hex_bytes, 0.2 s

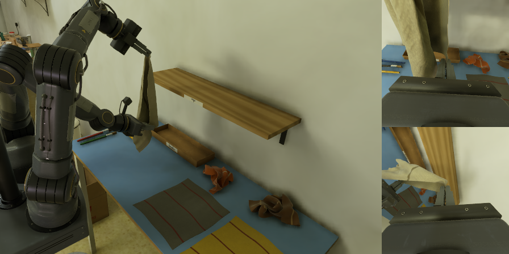R -146 261 1031, 68 62 39, 54 -79 30, 2. L -133 560 1010, 69 41 60, 66 0 -75, 2. Base. Camera 784, 3 48 88, 100 -6 0

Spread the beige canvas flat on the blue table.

800800800800800800FFF800800800800800800FF5800800800
